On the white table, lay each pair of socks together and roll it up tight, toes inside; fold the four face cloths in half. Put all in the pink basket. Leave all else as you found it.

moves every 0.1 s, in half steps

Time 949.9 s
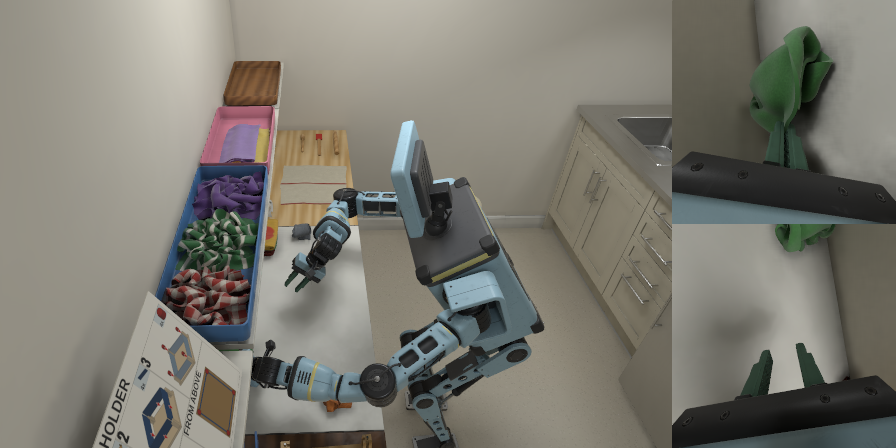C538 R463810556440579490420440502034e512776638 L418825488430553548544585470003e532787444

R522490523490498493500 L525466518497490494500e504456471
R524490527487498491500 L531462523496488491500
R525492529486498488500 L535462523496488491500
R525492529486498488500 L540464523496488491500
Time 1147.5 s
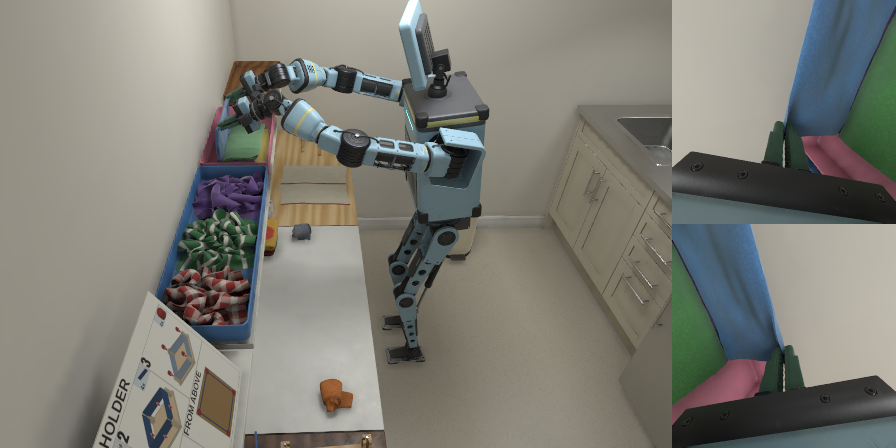C538 R398696693409541496459409498005e508694740 L401696636409541496541591502005e514695600

R529520502500500484500 L529518502500500484500e504492480
R530512503501500485500 L531514501500500484500e505492482
R531514501501500485500 L531518501501500485500
R530518500500500484500 L530518500501500485500
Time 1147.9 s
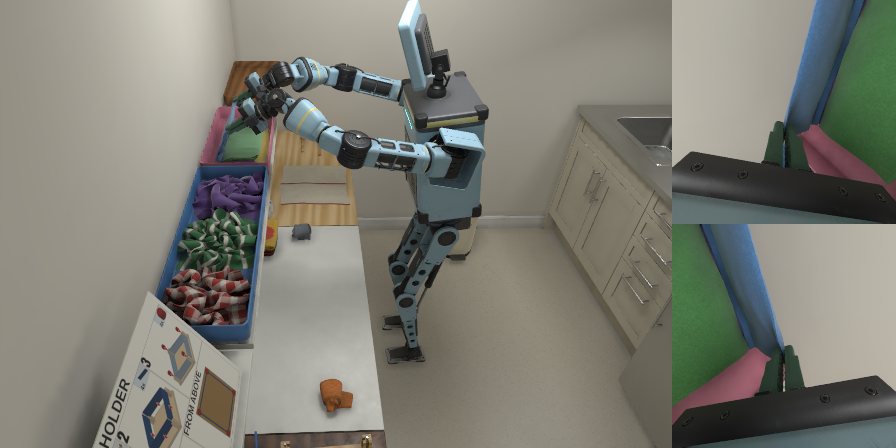C538 R404700693414551496449414498005e508694744 L407700636414551496551586502005e515694596

R529522502501500482500 L528522499501500482500
R529522502501500482500 L529522502501500480500
R530522500501500480500 L529522502500500479500
R530522500501500478500 L527522501500500479500
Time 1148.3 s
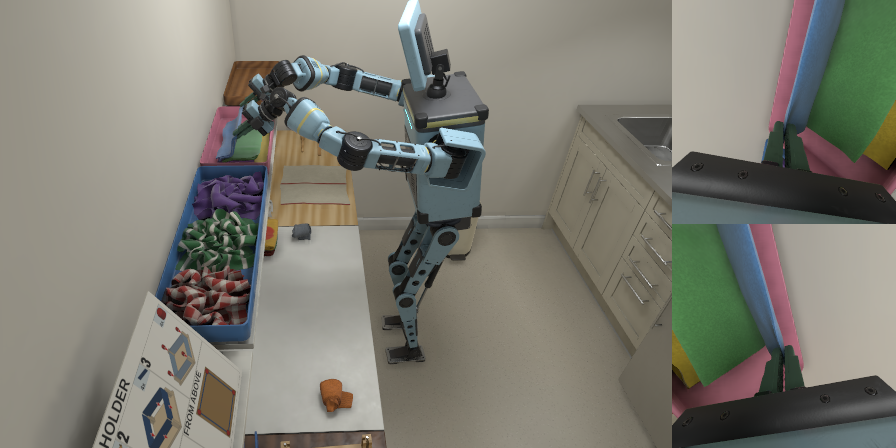C538 R411705694421562497438421497005e508694746 L413705637422562497562578503005e515694594

R528524499501500478500 L527524501501500478500
R527524501500500479500 L527524501501500478500
R527526501501498478500 L527526501501500478500
R527524501501498478500 L527526501500500479500
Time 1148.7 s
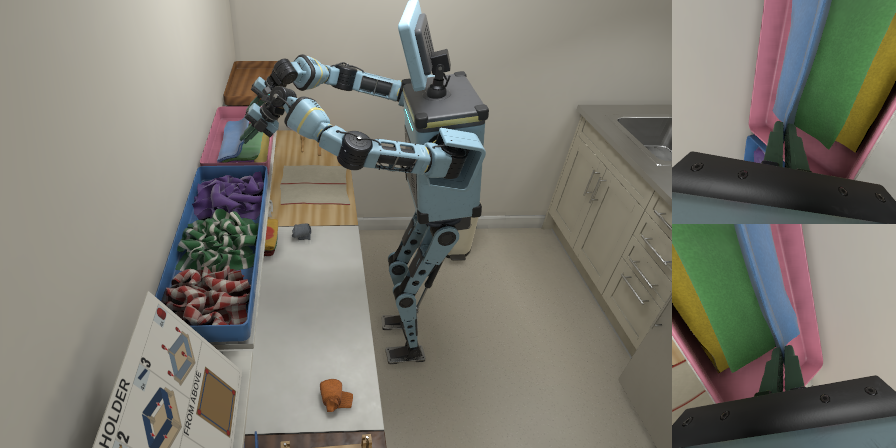C538 R417710694432574497426432497005e508694745 L419710637433574497574567503005e515694595

R528524499501500478500 L527524501500500479500
R527524501501500478500 L527524501501500478500
R527524501502500476500 L527524501502498476500
R527524501502500476500 L527524501502498476500
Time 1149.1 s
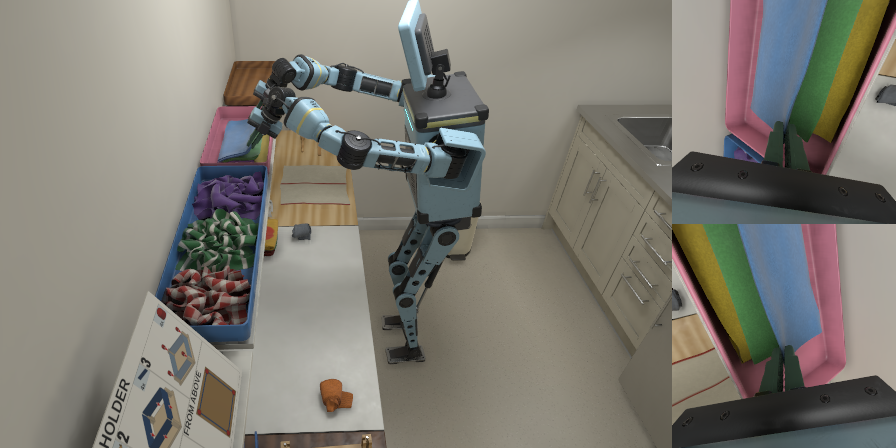C538 R422715694446584497416446496005e508695743 L425715637446584498584554504005e515694596

R522518501501500480500 L522518501500500479500
R515512501501500485500 L513512500501500485500
L506504501
R502500501499500497500 L503502499499500497500
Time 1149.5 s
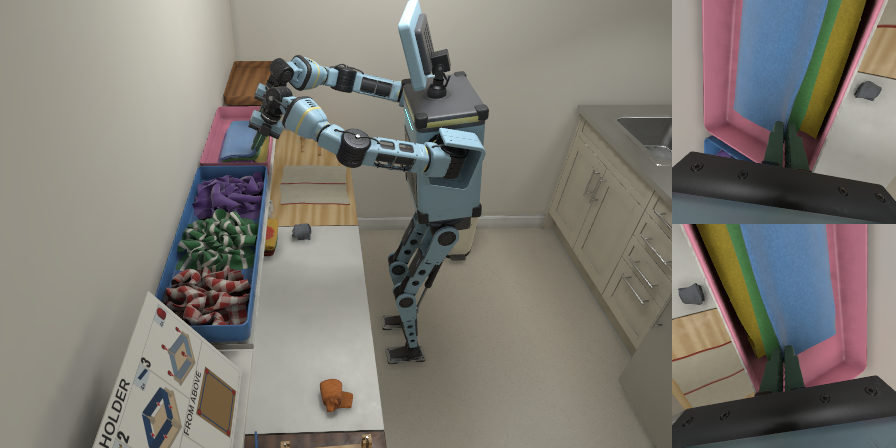C538 R426718694456590498411456496005e508695741 L428718637456590499590544504005e514694599

hold
R500500500
R500500500500500500510 L500498500500500500510
R500500500500500500507 L500498500500500500507
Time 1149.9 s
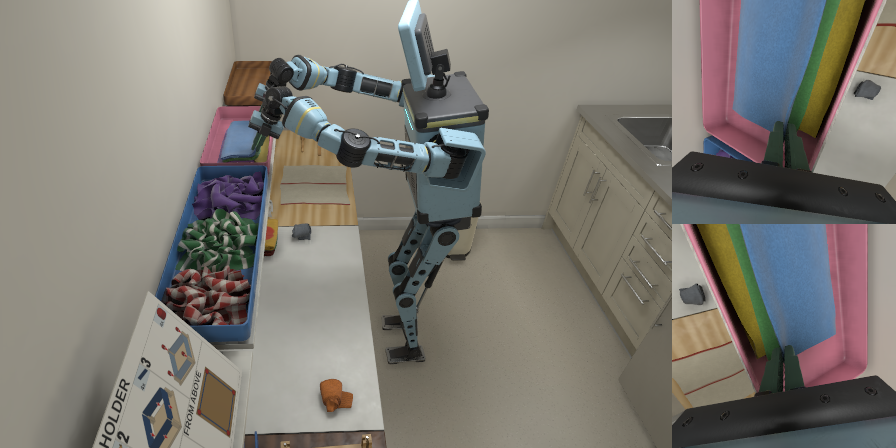C538 R426718694456590498410456496007e508695741 L429718637456590498590544504010e514694599

hold
hold
R500500500500500500506 L500500500500500500506
hold
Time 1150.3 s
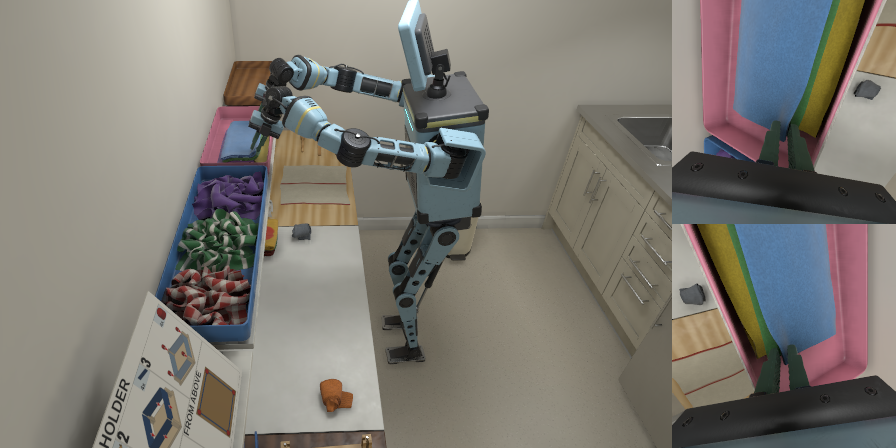C538 R426718694456590498410456496017e508695741 L429718637456590498590544504018e514694599

hold
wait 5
R502496501 L502496501
R503490499500500500503 L503490499499500502503
R505482498 L504482500
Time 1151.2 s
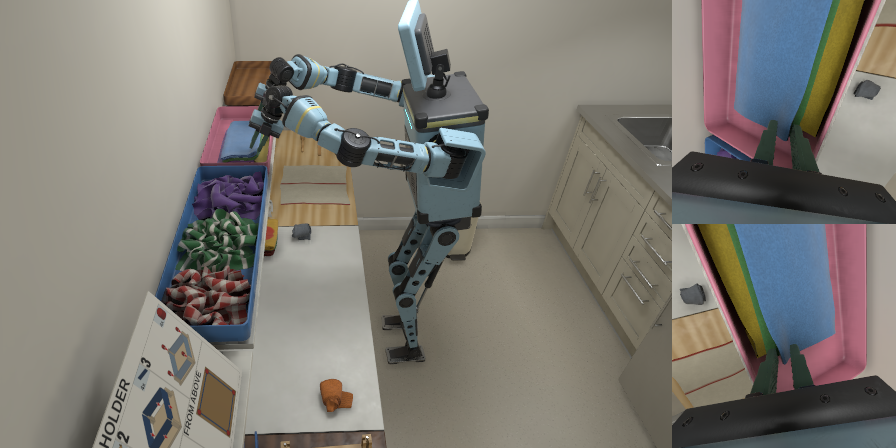C538 R426717695456590498410456496021e508694741 L429717637456590498590544504021e515694599

R507478499501500503500 L507478499
R507476499 L508476502502500501500
R506476501499500502504 L506476501501500503504
R504476500499500502500e504482505 L504476500500500504500
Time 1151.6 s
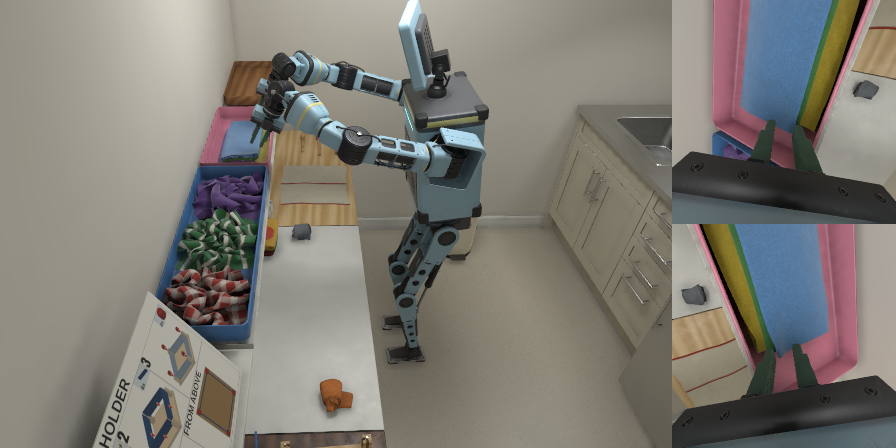C538 R428712694454589498411454496025e509692741 L430712638455589498589545504025e515691598

R504476502500500504503e506482506 L503476499500500504503
R503474499502500505500e505486503 L503476499500500504500
R503474499500500504503 L502474501500500504503
R503482499500500504500 L503480499500500504500
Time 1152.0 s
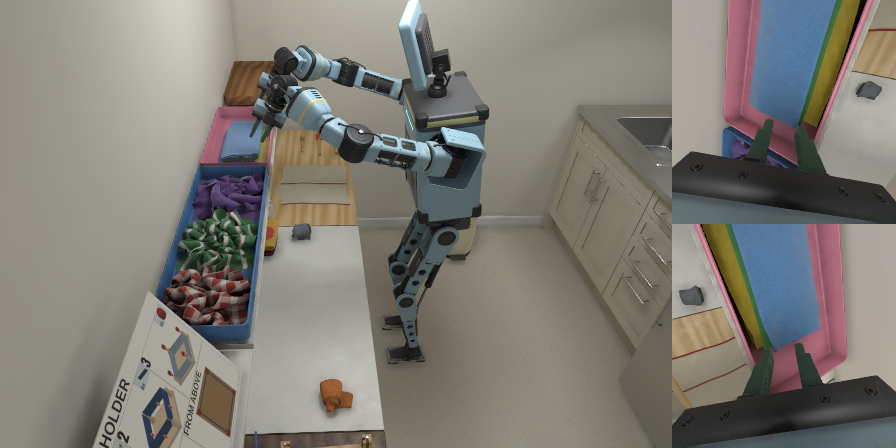C538 R428707694452588498412452496031e509689742 L431707637452588498587548504031e516689598

R502474501499500506503 L502474501501500507503
R502472501499500506500 L502474501
R503476499500500504500 L502478501500500504500
R500480500500500504500 L502480501500500504500e506484497
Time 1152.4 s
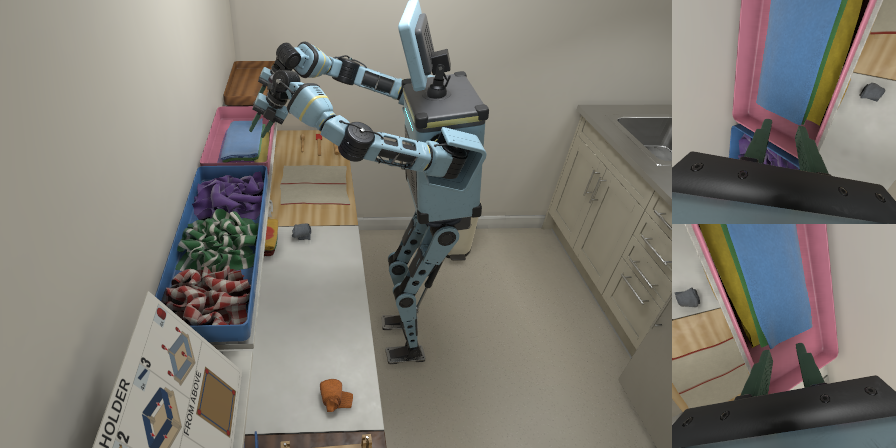C538 R429702695448585498415448496034e510687743 L431702638448586498585552504034e516687597

R500488500 L501486498
R500494500 L500494500499500502500
R500500500
hold
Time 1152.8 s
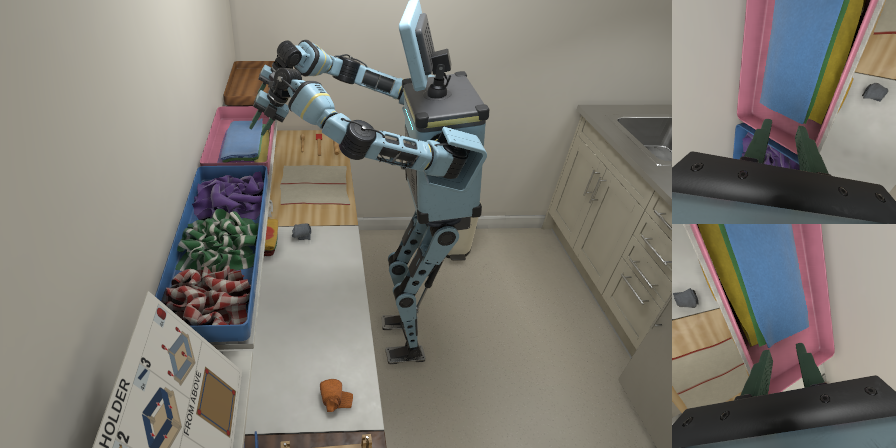C538 R429700695447585498415447496034e510686743 L432700638447585498585553504034e517686597

hold
R512500499501500503505 L512498499500500500505
R525500500501500503512 L525500500501500503512
R537502504501500503500 L538502500
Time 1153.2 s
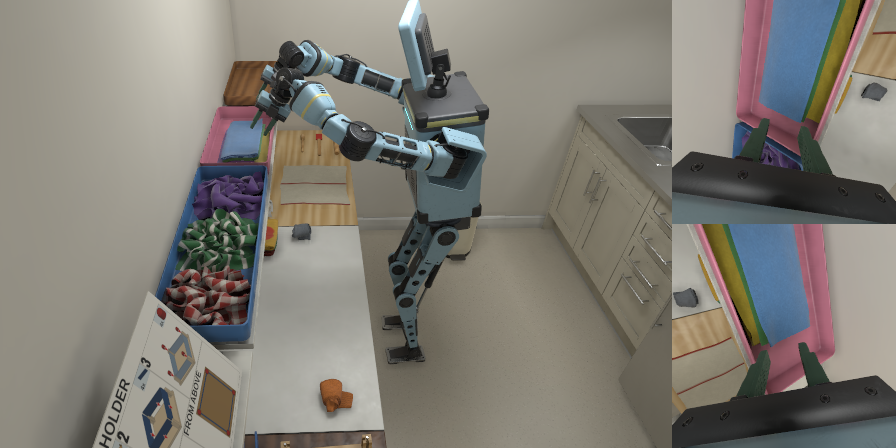C538 R431700694446584498416446496046e511686746 L434700638446584498584554504046e518686594

R546502502500500504507 L546504502501500503507
R549502501500500504500 L549504501500500504500
R548502503500500504507 L549504501500500504506
R548506503500500504500 L549504501500500504500
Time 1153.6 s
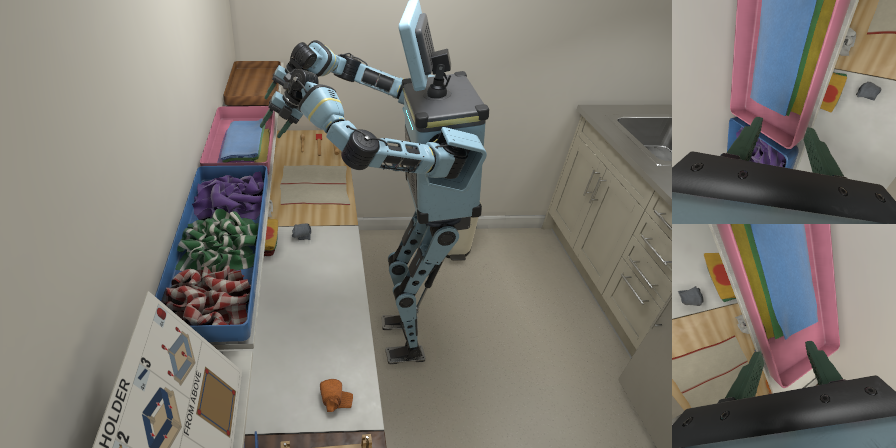C538 R441700695443582498418443496060e512688756 L444701638443582498582557504059e519688584

R546508502500500504505 L546508502501500503505
R545514501e509502530 L545516501500500500500
R545522501501500498504 L545522501499500497505
R543526500 L542526502
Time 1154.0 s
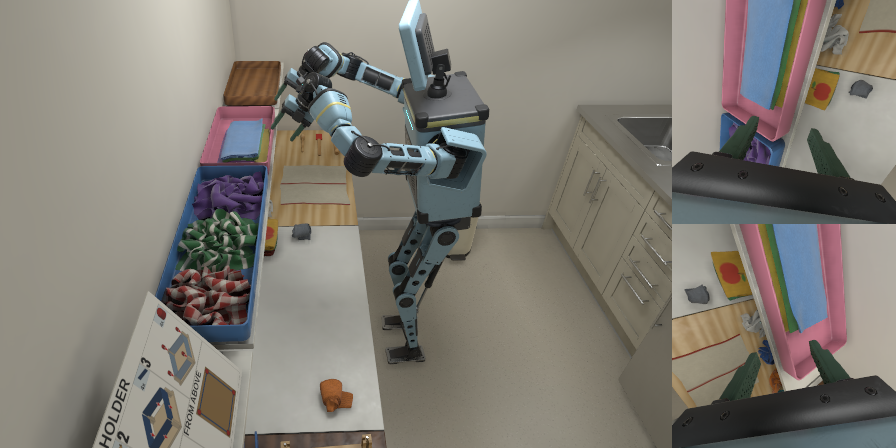C538 R452704696441581498419441496069e514689762 L454703638442581497581558504069e521690578

R540530501500500496505 L540530501499500497504
R540532501 L540532501e507510479
R539532503499500497504 L540532501502500496505e507508479
R539530503 L540532501
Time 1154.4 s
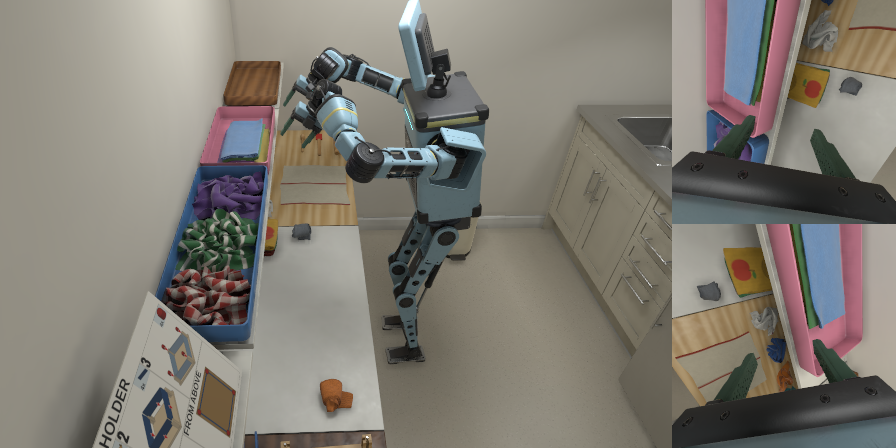C538 R460710696442582497418442496078e514693767 L463710639443582498582558504078e523693574

R538530502502500496500 L538532502500500496500
R530524500 L530524503
R521518500 L521516500
L510510498
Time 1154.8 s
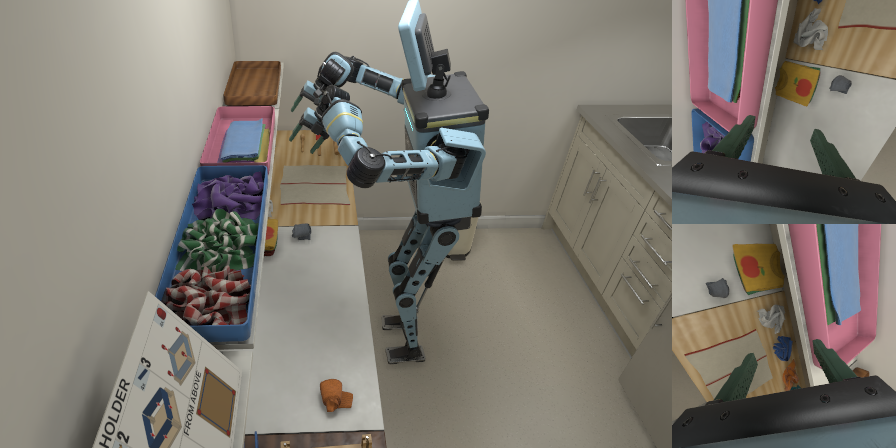C538 R466715696443582498418443496078e515695769 L469715639444583498583556504078e523695571

R503502499498500499503 L503504499500500500503
R500500500 L500500500
hold
hold
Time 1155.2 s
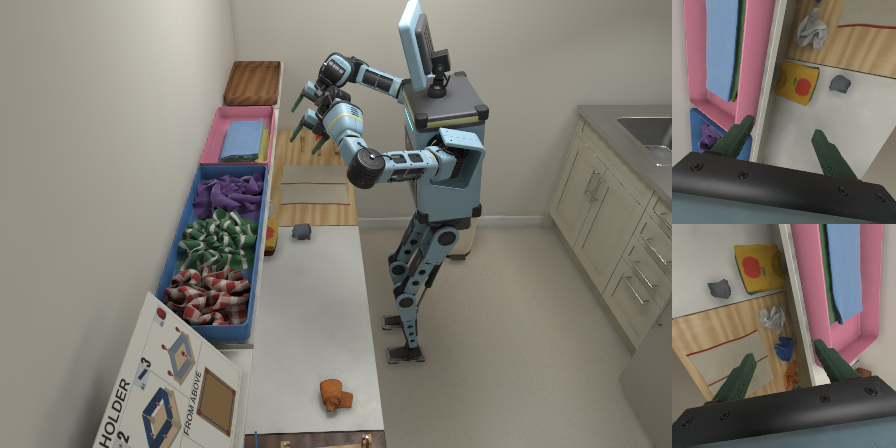C538 R467716696444582497418443496081e515696770 L470716639444583498583556505081e523696571

hold
hold
B500503500
B499506500
B499509500
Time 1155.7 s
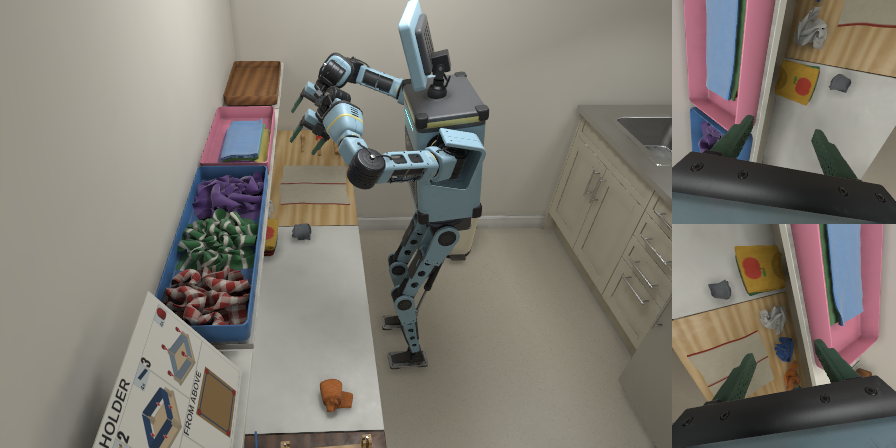C538 R467716695444583497418444496081e515696769 L470716638444583498583556504081e523695570

B499512500
B498516500
B497518500
B497521500
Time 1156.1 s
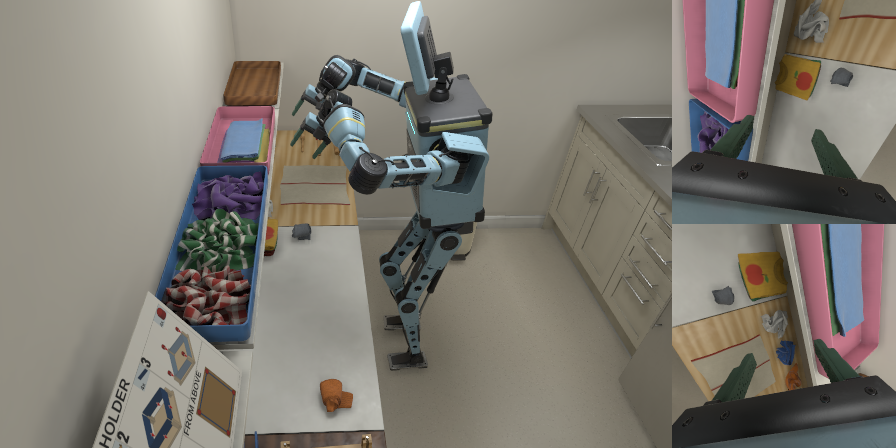C538 R469716688444583497418444496081e516696762 L471716631444583498583556504081e525695563

B497524500
B497526500
B497528500
B497530500
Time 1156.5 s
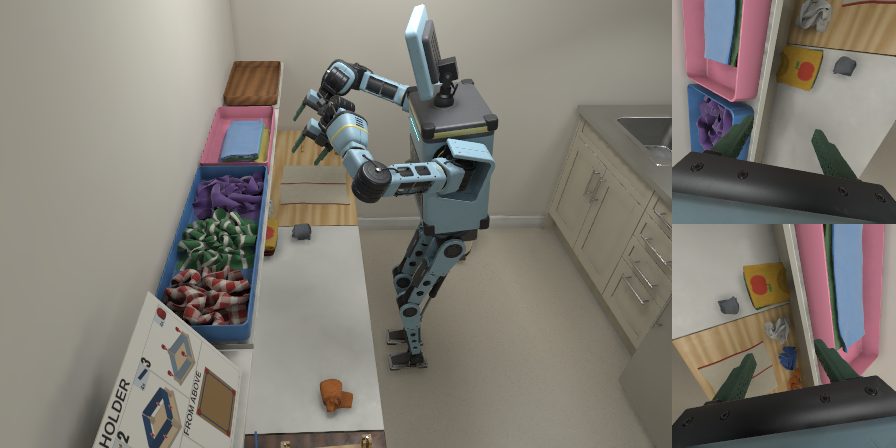C538 R471716676444583497418444496081e518696751 L473716619444583498583556504081e526695552

B496533500
B496534500
B495536500
B495537500
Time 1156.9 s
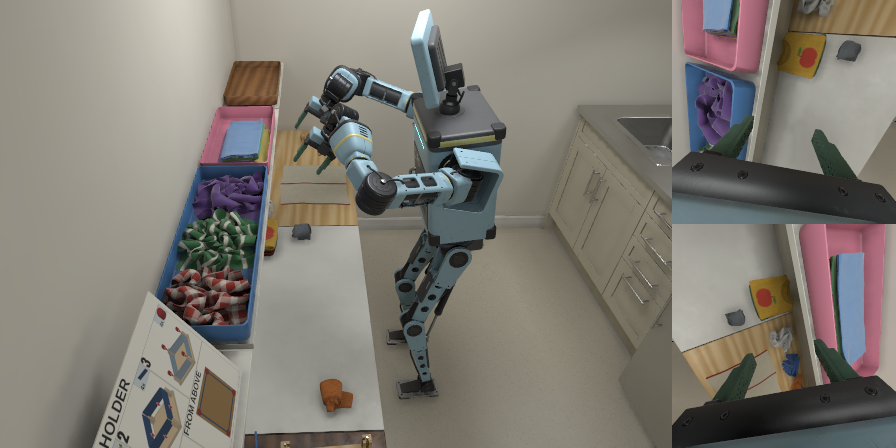C538 R473716661444583497418444496081e521696737 L476716604444583498583556504081e529695537

B495537500
B496538500
B496539500
B495540500
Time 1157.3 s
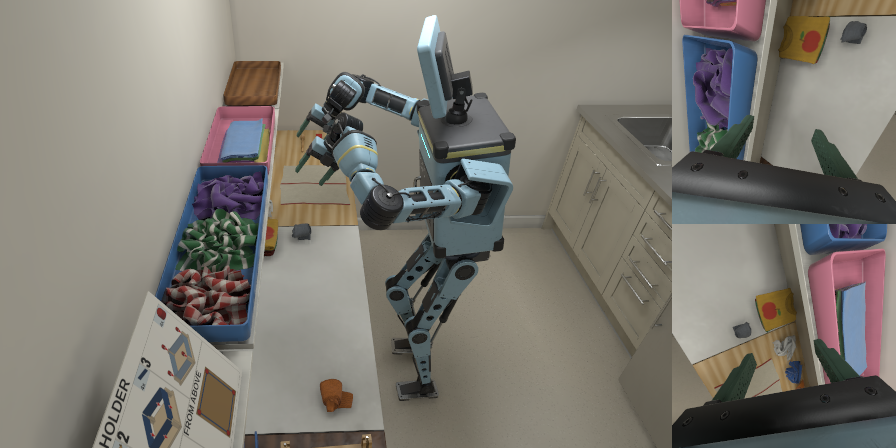C538 R476716644444583497418444496081e523696720 L479716587444583498583556504081e532695521

B495540500
B495539500
B495538501
B495537501
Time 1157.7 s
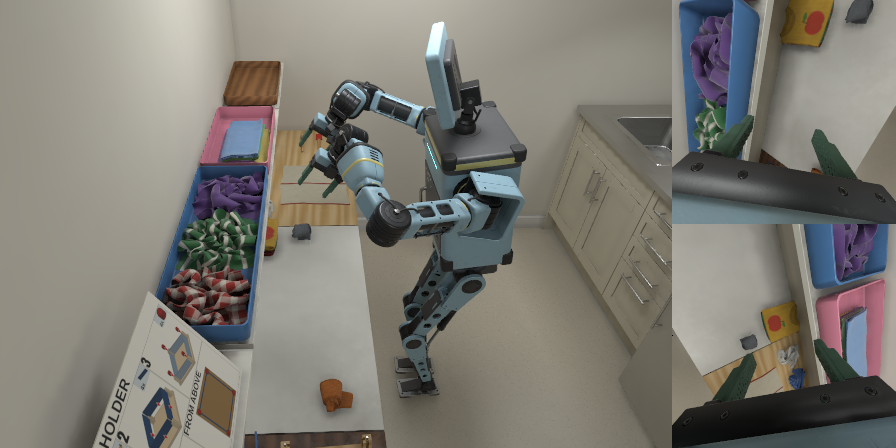C538 R479716627444583497418443496081e526696703 L482716570444583498583556505081e535695504

B496537500
B496536499
B496534500
B496532500
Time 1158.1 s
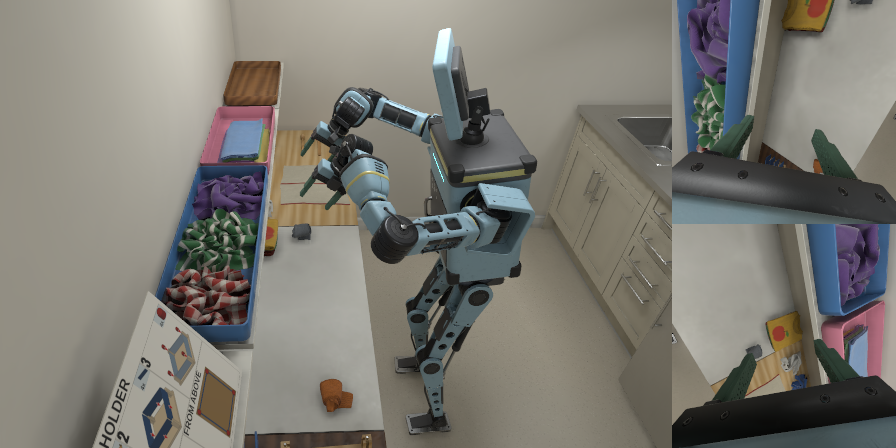C538 R481716612444583497418444496081e529696687 L484716555444583498583556505081e537695488

B496531500
B496528500
B497526500
B497524500
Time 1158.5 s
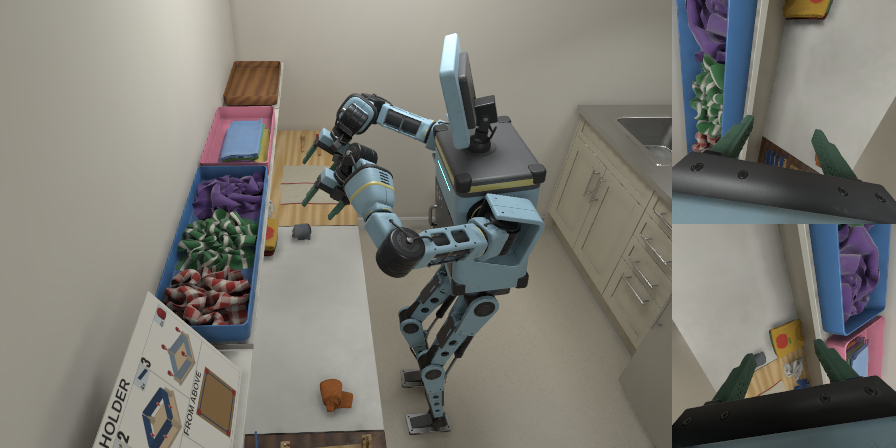C538 R484716600444582497418443496081e531696675 L486716543444583498583556505081e540695476

B497521500
B498518500
B498515500
B499513500
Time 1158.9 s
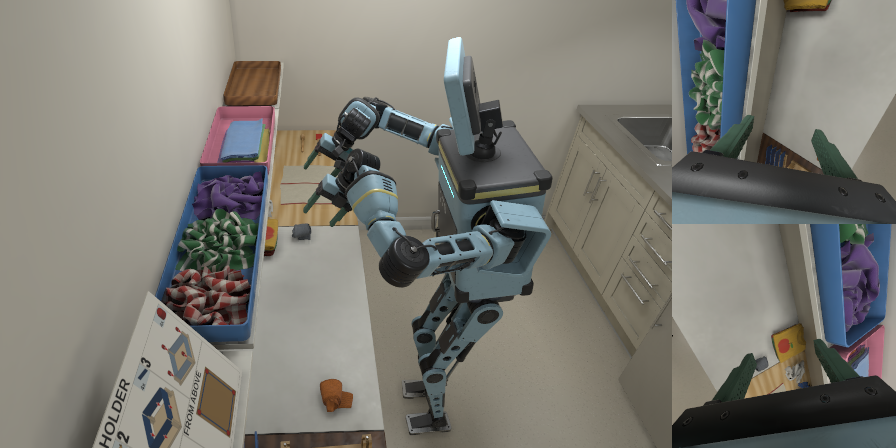C538 R485716592444583497418444496081e533696667 L488716535444583498583556505081e541695468

B499510500
B499506500
B499503500
hold
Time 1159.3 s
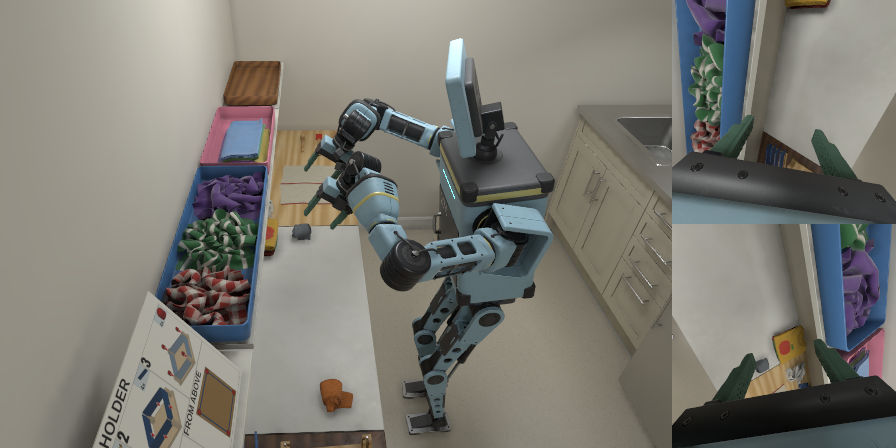C538 R485716590444583497418444496081e533696664 L488716533444583498583556505081e542695465

hold
hold
hold
hold
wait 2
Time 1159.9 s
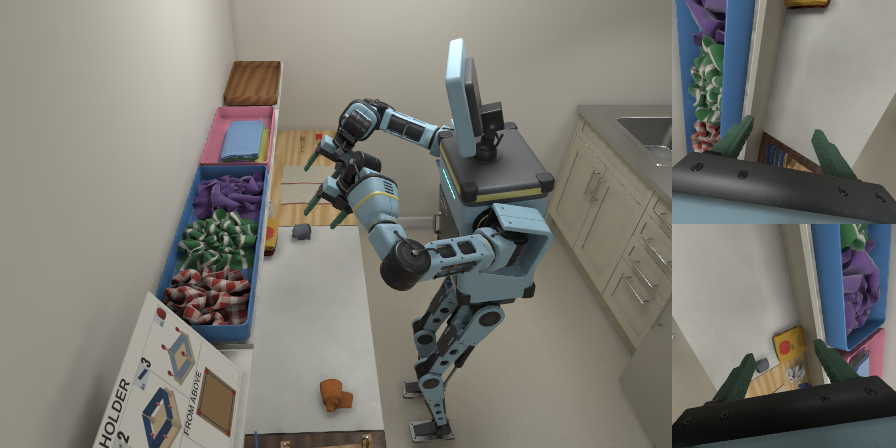C538 R485716590444583497418444496081e533696664 L488716533444583498583556505081e542695465

R498506499 L498506499
R496520500501500498500e486530497 L496520500499500497500e486530501
R496536500500500496500e472554497 L496536500e471552503
R496548500e463568496 L496548500500500496500e463568501
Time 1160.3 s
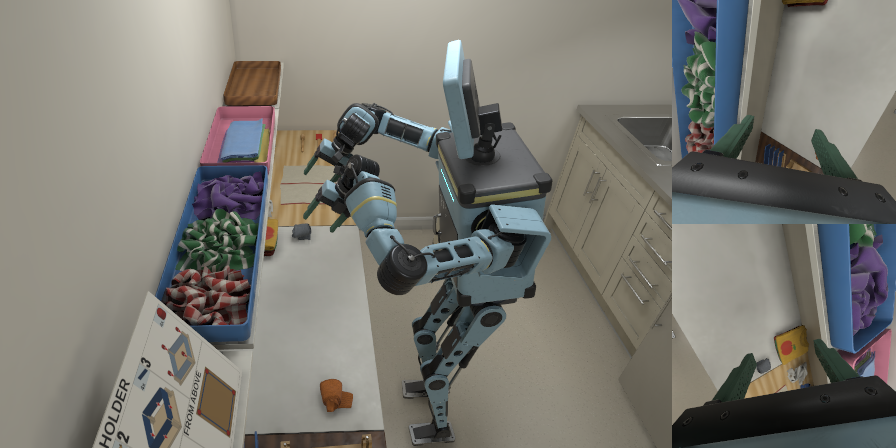C538 R485721590445584497416445496081e530702663 L488721533445584497584555504081e539702465

R497544501500500500500e465568497 L497544501e466568500
R500548500e470568497 L502546501e470568502
R502542501e472562497 L504542502e472562501
R503538499e473560495 L502540501e473560504
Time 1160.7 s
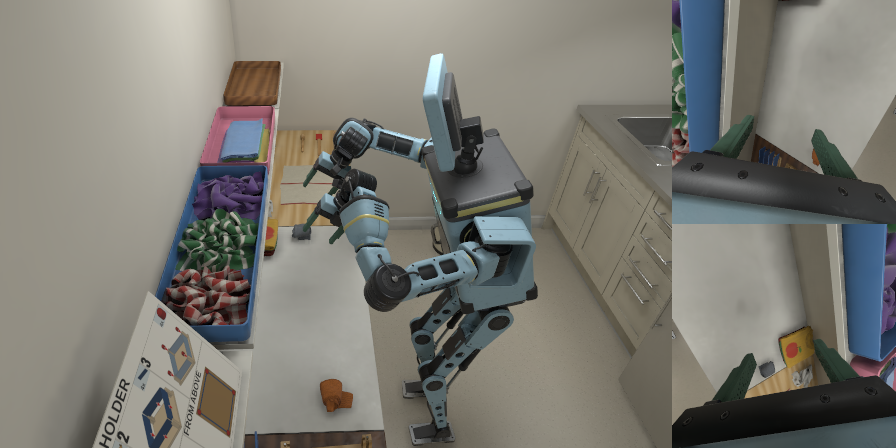C538 R484732590446584497416446496081e524717663 L487731533446584498584554505081e532716465

R502540501e474560493 L500542500e475562505
R500540500e477560492 L500540500e477560506
R501542498e480558491 L502540501e481558506
R503538499e483552493 L502536501499500502500e484552505
